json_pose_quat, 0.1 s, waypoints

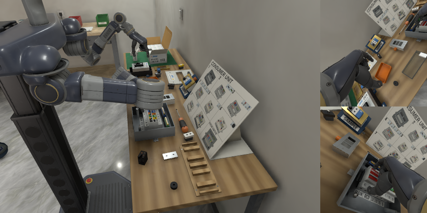R 397 38 66, 3 1 -100, 100 -2 3, 40, tips 9 7 123, 19 78 123, 6 46 63, -11 43 56, -22 42 51. L 400 396 227, 1 0 -100, -90 43 -1, 49, tips 15 -3 124, 15 -91 126, 6 -44 74, -10 -40 66, -21 -39 60. Base. Camera 315 -818 656, 13 82 -56, 98 -18 -4
{"right": {"position": [0.397, 0.038, 0.066], "rotation": [0.007, 0.713, 0.701, 0.014], "gripper": 0.040, "thumb": [0.009, 0.007, 0.123], "index": [0.019, 0.078, 0.123], "middle": [0.006, 0.046, 0.063], "ring": [-0.011, 0.043, 0.056], "little": [-0.022, 0.042, 0.051]}, "left": {"position": [0.400, 0.396, 0.227], "rotation": [0.003, -0.535, 0.845, -0.002], "gripper": 0.049, "thumb": [0.015, -0.003, 0.124], "index": [0.015, -0.091, 0.126], "middle": [0.006, -0.044, 0.074], "ring": [-0.010, -0.040, 0.066], "little": [-0.021, -0.039, 0.060]}, "base": [0.000, 0.000, 0.000]}

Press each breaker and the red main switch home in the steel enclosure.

{"right": {"position": [0.395, 0.036, 0.052], "rotation": [0.001, 0.714, 0.700, -0.001], "gripper": 0.039, "thumb": [0.010, 0.009, 0.124], "index": [0.019, 0.080, 0.125], "ring": [-0.010, 0.043, 0.056], "little": [-0.021, 0.041, 0.051]}, "left": {"position": [0.402, 0.396, 0.226], "rotation": [0.002, -0.533, 0.846, -0.001], "middle": [0.006, -0.043, 0.073], "ring": [-0.010, -0.041, 0.066], "little": [-0.021, -0.039, 0.059]}, "base": [0.000, -0.001, 0.000]}
